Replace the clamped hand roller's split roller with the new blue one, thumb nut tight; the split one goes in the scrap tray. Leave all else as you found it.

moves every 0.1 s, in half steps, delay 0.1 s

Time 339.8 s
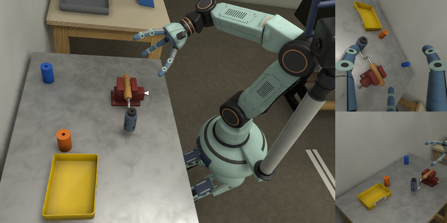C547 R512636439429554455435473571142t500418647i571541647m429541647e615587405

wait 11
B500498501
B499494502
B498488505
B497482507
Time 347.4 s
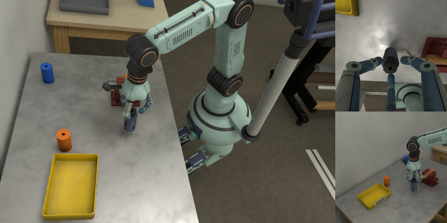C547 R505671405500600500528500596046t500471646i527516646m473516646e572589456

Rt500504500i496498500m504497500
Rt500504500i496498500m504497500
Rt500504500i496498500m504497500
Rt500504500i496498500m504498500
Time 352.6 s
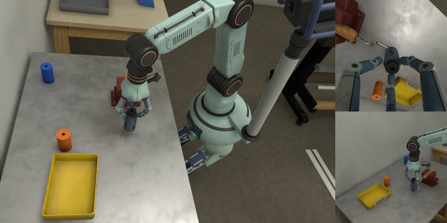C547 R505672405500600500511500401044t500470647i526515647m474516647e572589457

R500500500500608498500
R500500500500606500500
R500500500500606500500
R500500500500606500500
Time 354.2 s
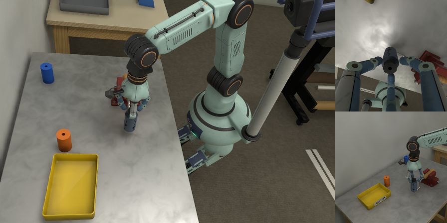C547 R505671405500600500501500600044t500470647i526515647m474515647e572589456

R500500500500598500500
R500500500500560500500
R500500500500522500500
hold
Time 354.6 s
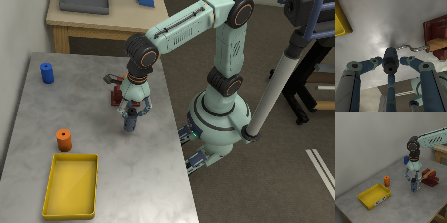C547 R505671405500600500563500577044t500470647i526515647m474515647e572589456

hold
R500500500500496500500t500506500i496497500m505497500
hold
R500500500500496500500t500506500i496497500m505497500
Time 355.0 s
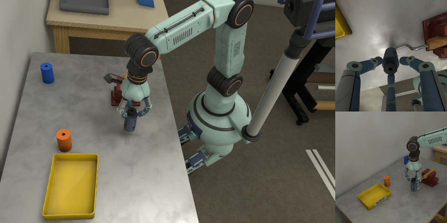C547 R505671405500600500564500577042t500471647i525515647m475514647e572589456

Rt500506500i495497500m505497500
Rt500506500i495498500m505497500
Rt500506500i495498500m501499500
R500500500500496500500t500500499i495497500
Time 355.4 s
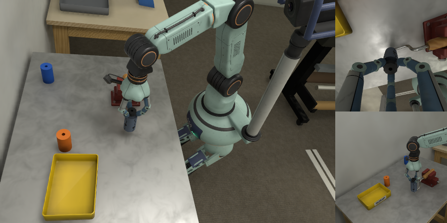C547 R505671405500600500562500578029t500478647i519511647m480512647e572589456

R500500502500486500500i495497500
R502500502500450500500t500507498i495497498m508495497
R502500500500412500500t500512496i493495495m513494494
R500500498500394500500t500514495i492495494m514494494
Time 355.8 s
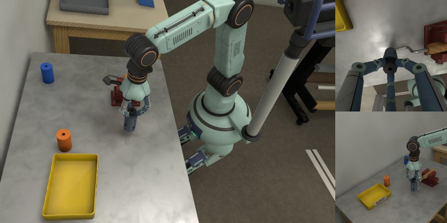C547 R505671405500600500548500588027t500477647i516510647m479511647e572589457

R502500500500390500500t500514494i490494494m514493493
R502498502500392500500t500514494i488493494m514491493
R502498502500392500500i487493493m514490493
R502498504500390502500
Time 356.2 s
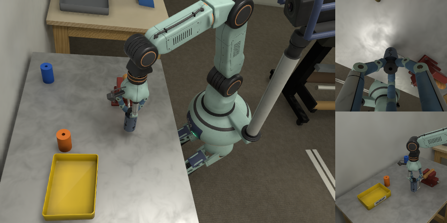C547 R505671404500600500469500595025t500479647i517509646m482512647e572589456

R502498504500390502500i486494493
R500498504502390500500m513490493
R500498504502392500500
R500498504500392502500
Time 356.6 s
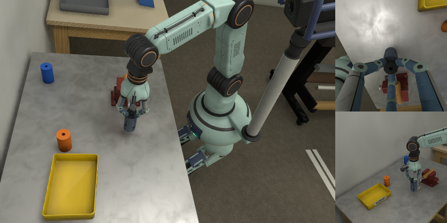C547 R505671404500600500408500540025t500479647i517509646m483511647e572589456

R499498506500390502500m512489493
R499496506502392500500
R497496506502390500500
R497498506500392502500
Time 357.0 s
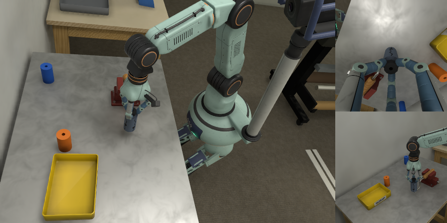C547 R506671404500600500408500460025t500480647i518509646m483512647e572589456

R497496506500392502500
R496496504500392502500i485493492m511487493
R496496504500392500500
R496496504500390502500
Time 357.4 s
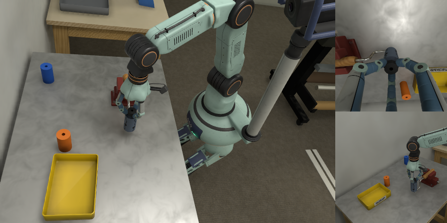C547 R506671404500600500467500406025t500480647i517510646m482512647e572589457

R496496502500390502500
R496496502500390502500
R496496502500392502500
R496496502500390502500
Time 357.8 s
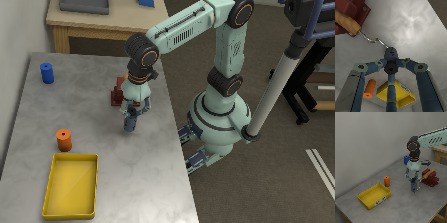C547 R506671405500600500547500412025t500481647i517511646m481512647e572589457

R496496500500392502500
R496496500500392502500
R498496500500392502500
R498496500500392500500
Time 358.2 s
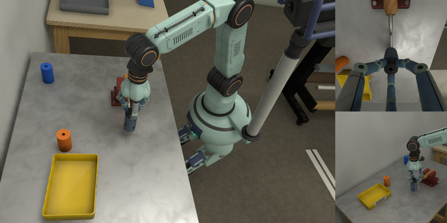C547 R505671405500600500597500476025t500481647i516511646m480511647e572589457

R498494498500398500500i488491494m515488493
R500496498500438502500
hold
R500496500500498500500
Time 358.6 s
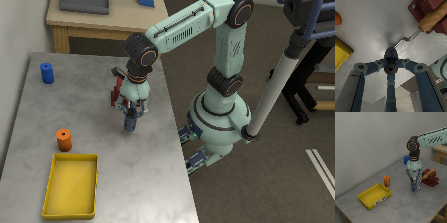C547 R505671405500600500590500543025t500480647i515510646m480511647e572589457

R500496500
Rt500510496i491494495m512491494
R500496500500502500500t500503499i497498499m504497499
R500496500500504500500t500499500i501501500m499500500
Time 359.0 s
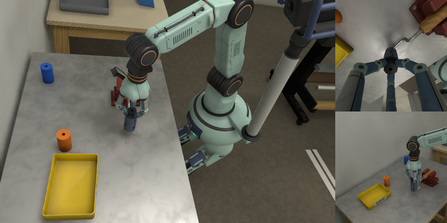C547 R505671405500600500590500544025t500480647i516510646m480511648e572589457

R500498500500508500500t500497500i503502500m497501500
R500498500500518500500t500495499i504502499m496502499
R500500500500554500500t500493499i506503500m495503499
R500500500500590500500t500496499i505502500m498502499
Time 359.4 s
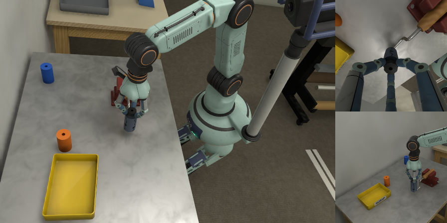C547 R505671405500600500593500537031t500477647i518512646m478512648e572589457

R502500500500606500500
R502502500500606498500m501500499
R500502500500608498500
R498500500500608500500
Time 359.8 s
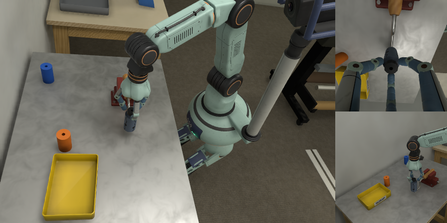C547 R505671405500600500593500464039t500473646i523514646m476514647e572589457

R500500500500606500500
R500500500500608500500
R500500500500608498500
R500500500500608498500
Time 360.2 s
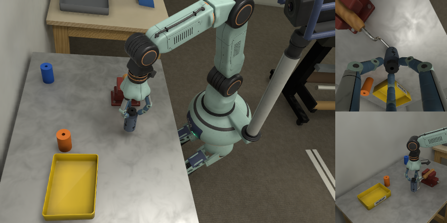C547 R505671405500600500536500407039t500473646i523514646m476514646e572589457

R500502500500610500500
R500502500500610500500
R500500500498608500500
R500500500498608500500
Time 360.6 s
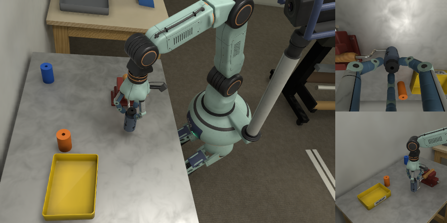C547 R505671405500600500455500410039t500473646i523514646m476514646e572589456

R500500500500608500500
R500500500500608498500
R500500500500608498500
R500500500500610500500
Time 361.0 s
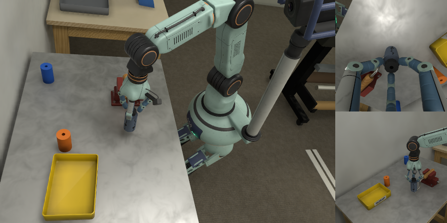C547 R505671405500600500404500471039t500473646i523514646m476514646e572589456

R500500498500608500500
R500500500500606500500
R500500500500608500500
R500500500500608500500
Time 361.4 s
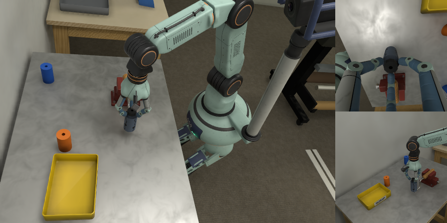C547 R505671405500600500414500552039t500473646i523514646m476514646e572589456

R500500500498606500500
R500502500500608500500
R500500500500610500500
R500500500500608500500
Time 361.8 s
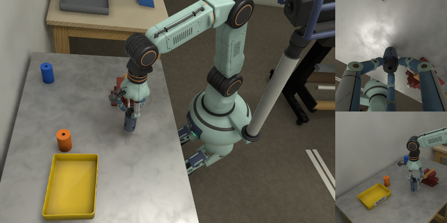C547 R505671405500600500480500598039t500473646i523514646m476514646e572589456

R500500500500608500500
R500500500500600500500
R500500500500562500500
hold
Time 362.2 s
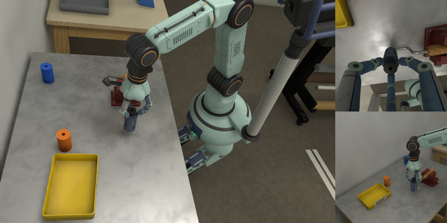C547 R505671405500600500557500582039t500473646i523514646m476514646e572589456

hold
R500500500500500500500
hold
Rt500504500i496498500m503498500
R500500500500498500500
R500500500500496500500t500504500i496498500m503498500
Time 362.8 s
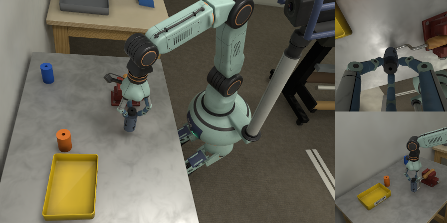C547 R505671405500600500564500577037t500473646i523513646m477514646e572589456

R500500500500496500500t500504500i496497500m503498500
Rt500504500i496497500m503498500
R500500500500496500500t500499500i496497500m504498500
R500500500500486500500t500501500i499499500m501499500
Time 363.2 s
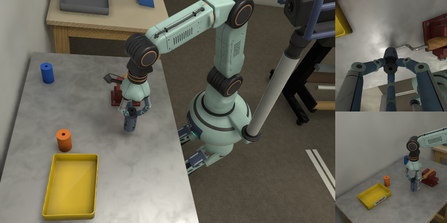C547 R505671405500600500563500578028t500478647i518510647m480512646e572589456

R500500500500450500500t500505498i494497497m506497497
R500500500500412500500t500510496i489494494m511494495
R500500500500394500500t500512495i487491492m513493493
R502500500500390500500i488491493
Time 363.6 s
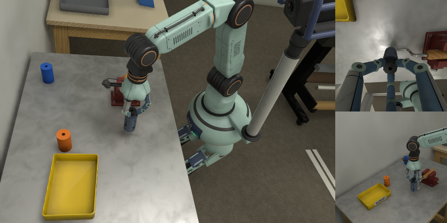C547 R505671405500600500530500595026t500478646i516511646m481511646e572589456

R502500500500390500500m512494494
R502498500500392500500m511494495
R502498500500392500500
R502498502500392500500
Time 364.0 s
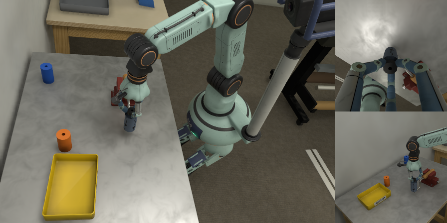C547 R505671405500600500450500586025t500478646i516510646m482511645e572589456

R502498502500392500500
R502498502500392500500
R502498504500392502500i488491493m509493495
R502498504500392502500
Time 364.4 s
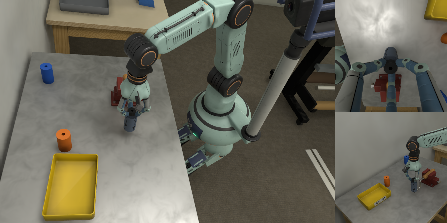C547 R505671404500600500402500521025t500479646i517510646m483511645e572589456

R502498504502390500500
R500498504502392500500
R500498504500392500500i487490493m508491496
R500498504500392500500
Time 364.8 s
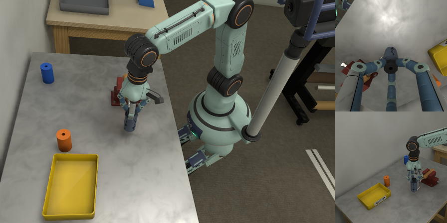C547 R505671404500600500418500442025t500479646i518510646m483512645e572589456

R500498504500390502500
R498498504500392502500
R498496504502390502500
R498496504502392502500
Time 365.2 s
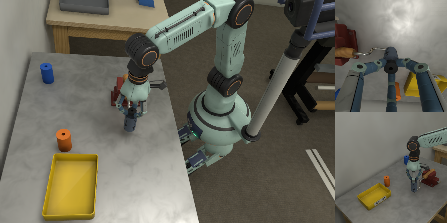C547 R506671404500600500488500401025t500479646i517510646m483511646e572589457

R498498504500392500500
R496496504500392500500
R496496502500392502500
R496496502500392502500
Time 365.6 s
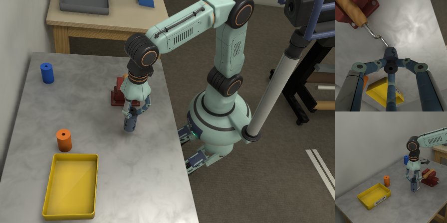C547 R506671405501600500565500424025t500480646i517511646m482511646e572589456

R496496502500392502500
R498496502500392502500
R498496500500390502500
R498496500500398502500
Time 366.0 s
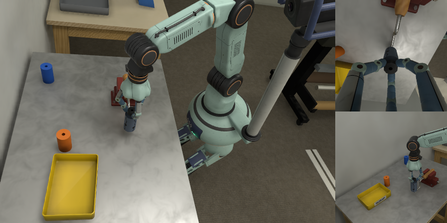C547 R506671405500600500600500496025t500479646i517511646m482511646e572589457

R498496500500438500500
R498496500500478500500i489489493m510491494
hold
hold
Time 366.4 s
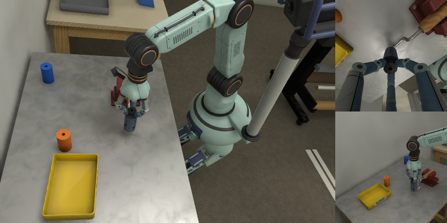C547 R505671405501600500590500544025t500479646i516510646m481511646e572589457

R498496500500504500500t500508497i492492495m508494496
R498496500500506500500t500503499i497497499m503498499
R498496500500510502500t500499500i501501500m499500500
R500498500500520502500t500497500i503502500m497501500
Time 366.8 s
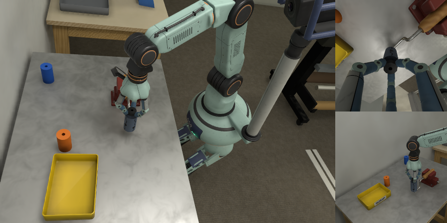C547 R505671405501600500590499543026t500479646i517511646m481511647e572589456

R500498500500554500500t500495500i504502500m496501500
R500500500500590498500
R500502500500606498500t500498500i502501500
R500500500500608500500i502501500
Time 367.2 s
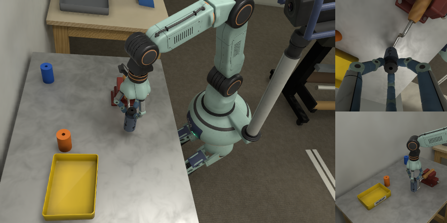C547 R505670405500600500600500504035t500474647i520513647m477513647e572589457

R500500500500606500500t500499500
R500500500500608500500i502500500
R500502500500608498500
R500500500500608498500
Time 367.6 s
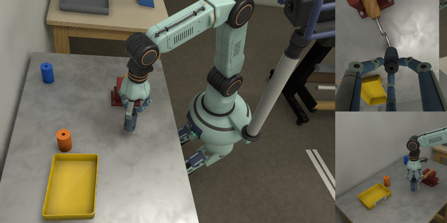C547 R505670405500600500571500429037t500473647i522514647m477513647e572589457

R500500500500608500500
R500500500500608500500
R500500500500608500500
R500502500500606500500
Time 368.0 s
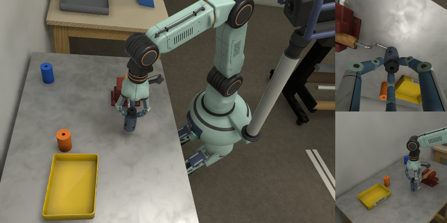C547 R505670405500600500495500400038t500473647i523513647m477513647e572589457

R500502500498608500500
R500500500498608500500
R500500500500608498500
R500500500500606498500
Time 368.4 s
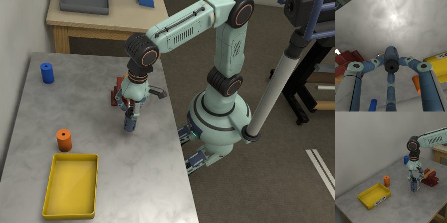C547 R505671405500600500423500436038t500473647i523513647m477513647e572589457

R500500500500608500500
R500500500500610500500
R500500500500608500500
R500500500500608500500
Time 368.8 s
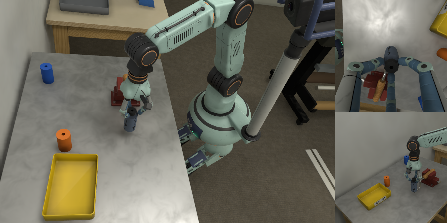C547 R505671405500600500401500513038t500473647i523513647m477513647e572589456

R500500500498608500500
R500500500498608500500
R500500500500608500500
R500502498500606500500
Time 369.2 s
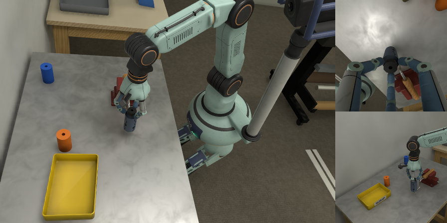C547 R505671405500600500443500582038t500473647i523513647m477513647e572589457

R500502500500606500500
R500500500500610498500
R500500500500608498500
R500500500500600500500
